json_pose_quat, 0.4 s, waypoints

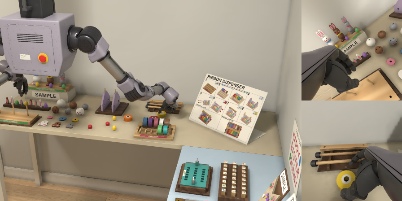R 535 -485 845, 19 51 -84, 92 -40 -3, 41, tips 15 8 124, 24 85 126, 5 43 74, -11 40 66, -27 38 59. L 312 323 975, 0 0 -100, -100 0 0, 20, tips 15 -30 125, 22 -65 126, 5 -64 125, -11 -40 67, -27 -37 59. Base. Camera -1583 -865 1849, 90 19 -40, 21 -98 0
{"right": {"position": [0.535, -0.485, 0.845], "rotation": [0.167, -0.806, -0.521, -0.227], "gripper": 0.041, "thumb": [0.015, 0.008, 0.124], "index": [0.024, 0.085, 0.126], "middle": [0.005, 0.043, 0.074], "ring": [-0.011, 0.040, 0.066], "little": [-0.027, 0.038, 0.059]}, "left": {"position": [0.312, 0.323, 0.975], "rotation": [0.000, -0.707, 0.707, 0.000], "gripper": 0.020, "thumb": [0.015, -0.030, 0.125], "index": [0.022, -0.065, 0.126], "middle": [0.005, -0.064, 0.125], "ring": [-0.011, -0.040, 0.067], "little": [-0.027, -0.037, 0.059]}, "base": [0.000, 0.000, 0.000]}

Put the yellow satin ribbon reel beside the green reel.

{"right": {"position": [0.535, -0.485, 0.815], "rotation": [0.167, -0.805, -0.522, -0.227], "gripper": 0.042, "thumb": [0.016, 0.008, 0.124]}, "left": {"position": [0.313, 0.323, 0.975], "thumb": [0.015, -0.029, 0.125], "index": [0.022, -0.064, 0.126], "ring": [-0.011, -0.041, 0.066]}}
